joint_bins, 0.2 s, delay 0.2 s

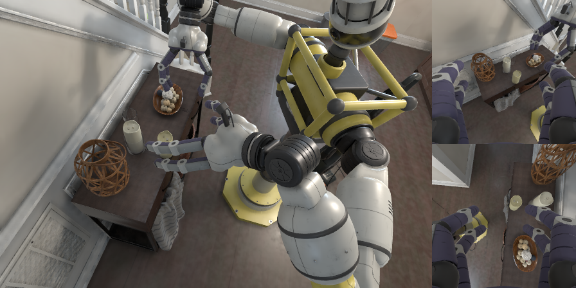R joints 87 32 -54 108 98 -95 93, 629 -72 376, 10 46 -88, 96 -27 -3, 118, tips 29 -77 235, 29 67 235, -29 67 235, -29 -66 235. L joints 81 62 -40 121 -83 72 -80, 653 266 521, 55 -63 -54, -77 -63 -4, 202, tips 29 117 235, 29 -117 235, -29 -117 235, -29 117 235. Torso joints 561. Camera 711 682 1106, -19 -52 -83, -98 16 13

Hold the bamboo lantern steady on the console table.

128 115 117 113 116 128 132 132 128 124 128 128 128 128 128 128 128 128 128 128 119 121 117 141 81 127 167 255 128 128 128 128 128 128 128 128 128 128 128 128 128
